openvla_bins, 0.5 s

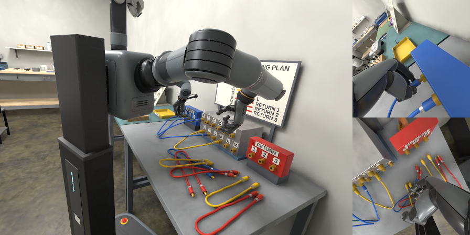R 199 12 753, -66 24 71, 28 96 -6, 48, tips 17 14 123, 26 79 124, 6 79 125, -13 40 67. L 26 -15 1300, -2 98 21, 48 20 -86, 9, tips 17 -35 122, 25 -62 125, 6 -60 124, -14 -43 56. Base. Camera 1279, 8 -95 -30

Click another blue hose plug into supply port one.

128 128 128 128 128 128 128 128 128 128 128 128 128 128 128 128 128 128 128 136 128 131 122 126 125 0 128 128 128 128 128 128 128 128 128 128 128 128 128 128 128
